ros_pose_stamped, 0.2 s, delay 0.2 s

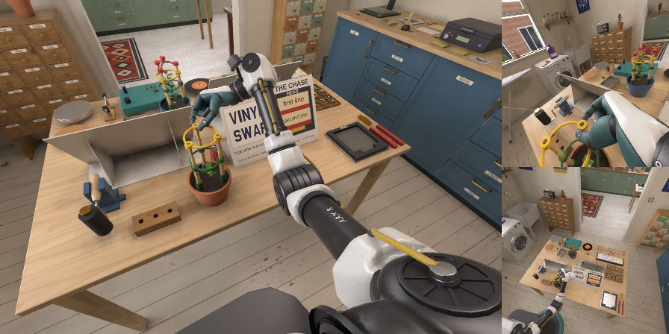R 602 -141 281, -31 71 -63, 92 39 -1, 8, tips 16 30 124, 15 64 125, 7 44 67, -10 42 60, -21 40 54. Base. Head -27 47. Camera 75 -40 671, 59 -31 -74, -45 -89 1
pose: {position: {x: 0.6019, y: -0.1411, z: 0.2810}, orientation: {x: -0.500, y: -0.752, z: -0.233, w: 0.361}}
gripper: {position: 0.0085}
thumb: {thumb_x: 0.0161, thumb_y: 0.0305, thumb_z: 0.1245}
index: {index_x: 0.0152, index_y: 0.0636, index_z: 0.1249}
middle: {middle_x: 0.0067, middle_y: 0.0443, middle_z: 0.0674}
ring: {ring_x: -0.0097, ring_y: 0.0418, ring_z: 0.0599}
little: {little_x: -0.0215, little_y: 0.0403, little_z: 0.0540}
base: {forward: 0.0000, left: 0.0000, turn_left: 0.000}
head: {pan: -0.472, tilt: 0.815}

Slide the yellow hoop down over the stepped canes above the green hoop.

pose: {position: {x: 0.6017, y: -0.1414, z: 0.2714}, orientation: {x: -0.500, y: -0.752, z: -0.233, w: 0.361}}
gripper: {position: 0.0000}
thumb: {thumb_x: 0.0166, thumb_y: 0.0361, thumb_z: 0.1232}
index: {index_x: 0.0160, index_y: 0.0588, index_z: 0.1237}
middle: {middle_x: 0.0066, middle_y: 0.0443, middle_z: 0.0677}
ring: {ring_x: -0.0098, ring_y: 0.0415, ring_z: 0.0603}
little: {little_x: -0.0209, little_y: 0.0403, little_z: 0.0547}
base: {forward: 0.0000, left: -0.0001, turn_left: 0.000}
